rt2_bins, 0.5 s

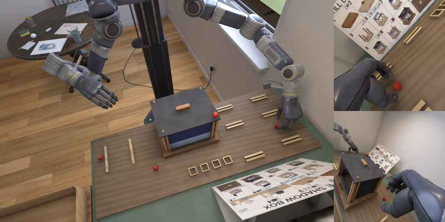R 409 -276 1157, 14 39 -91, 77 53 35, 32, tips 15 23 124, 21 70 126, 4 70 125, -13 71 122, -28 72 109. L 620 430 908, 0 0 -100, -96 27 0, 38, tips 15 -20 124, 24 -73 125, 6 -73 125, -10 -40 66, -21 -39 60. Base. Camera 953 -127 1708, -59 7 -80, 27 95 -12

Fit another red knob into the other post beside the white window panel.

0 128 128 128 128 128 128 171 128 128 128 128 128 128 128 128 128 128 128 128 128 128 128 127 126 109 128 128 128 155 128 128 128 128 128 128 128 128 128 128 128 128 128 128 128 128 128 128
